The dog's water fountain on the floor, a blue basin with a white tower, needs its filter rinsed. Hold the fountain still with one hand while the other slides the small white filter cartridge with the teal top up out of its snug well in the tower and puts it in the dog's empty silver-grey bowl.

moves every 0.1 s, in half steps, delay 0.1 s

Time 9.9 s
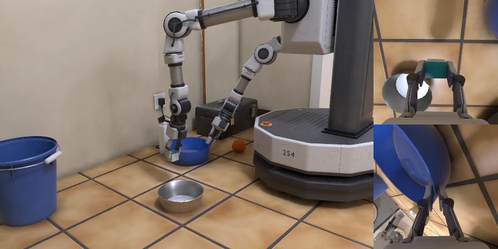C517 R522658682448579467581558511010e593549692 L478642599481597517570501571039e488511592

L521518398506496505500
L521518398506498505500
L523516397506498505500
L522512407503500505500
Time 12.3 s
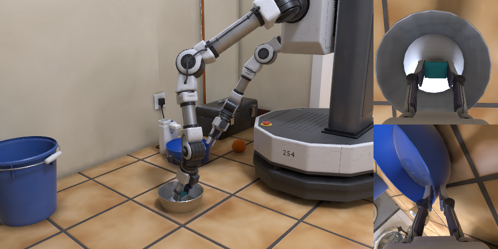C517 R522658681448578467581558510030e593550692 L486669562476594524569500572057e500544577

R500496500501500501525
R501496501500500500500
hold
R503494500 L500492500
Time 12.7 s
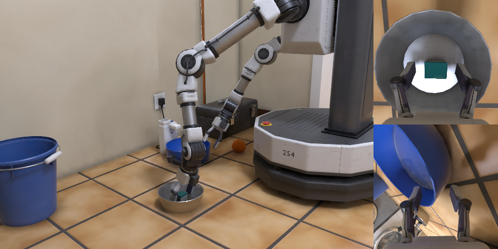C517 R522658682447578467580558510055e593549692 L486669563476594523569500572076e500544577

R504486498 L503474497
R507472504 L505452494
R516452509 L508432491
R522430512 L509418490
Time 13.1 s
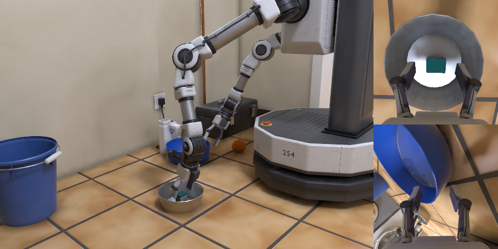C517 R523652682447578467580559510055e588540696 L487660561475594523569501572076e494534573

R526410516 L511412488
R529402518 L511414491
R528408517 L510424492
R523428510 L508442494
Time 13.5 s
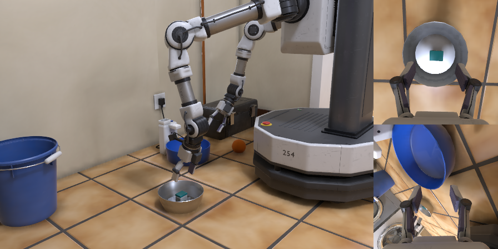C517 R529633686447578468580559510055e580515700 L489642559475594523569501572076e490514558

R512460505 L505466497
R504486501
hold
hold
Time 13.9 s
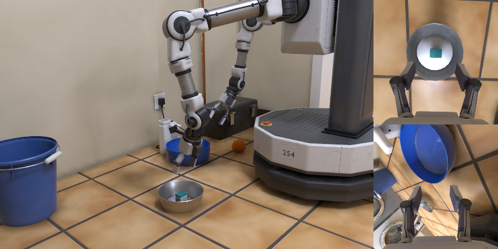C517 R531628687447578467580559511055e579510700 L490638559475594523569500572076e490509552

hold
hold
R500500500
hold
hold
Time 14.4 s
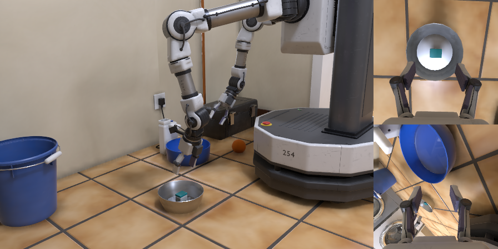C517 R530628687447578467580559510055e579510700 L490638559476594524569500572076e490509552

R500498500
hold
hold
hold
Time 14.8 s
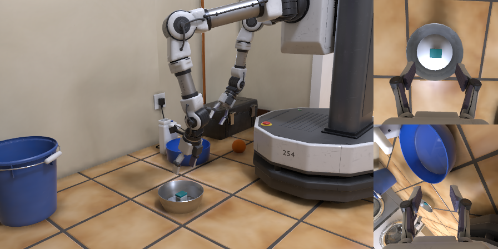C517 R530628687447578467580559510055e579510700 L490638559476594524569500572076e490509552

hold
hold
hold
hold
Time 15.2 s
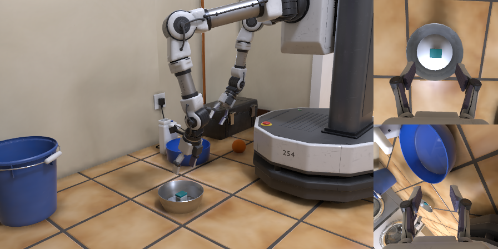C517 R530628687447578467580559511055e579510700 L490638559476594524569500572076e490509552

done
